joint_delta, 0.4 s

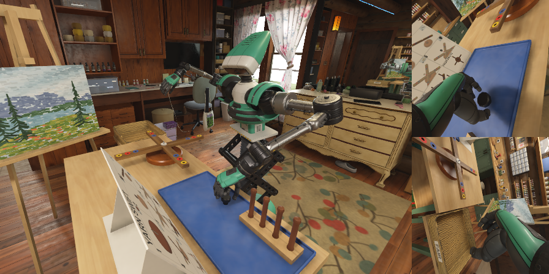R joints 87 103 -55 124 97 -64 -31, 439 -391 279, 37 -34 -86, 69 72 1, 53, tips 15 13 124, 21 80 126, 4 81 125, -12 81 122, -27 83 109. L joints 63 105 -75 104 119 -38 -42, 412 485 40, 0 1 -100, -90 44 0, 31, tips 15 -15 124, 15 -78 125, 6 -44 74, -10 -40 66, -21 -39 60. Torso joints 232. Base. Camera 707 1015 536, -34 -86 -39, -93 37 1

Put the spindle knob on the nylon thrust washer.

R500500500500500500500501t500500499m500500500r500500500l500499500 L498497496498500507497495t500494500i500505500m500500499r500500500l500500500 B500500500
